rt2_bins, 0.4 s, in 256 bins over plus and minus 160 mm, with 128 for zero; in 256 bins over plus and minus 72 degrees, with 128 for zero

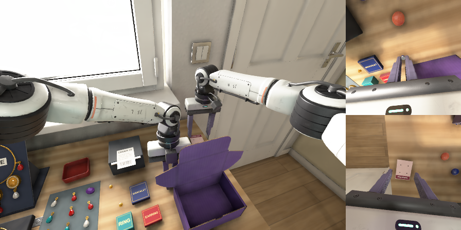R 618 -174 65, 0 0 -100, -4 100 0, 72. L 428 -34 17, -26 -1 -97, 7 -100 -1, 13. Base. Camera 157 -10 515, 80 -9 -60, -11 -99 0

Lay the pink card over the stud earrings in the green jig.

0 128 129 100 128 128 128 112 128 128 128 128 128 128 234 128 128 128
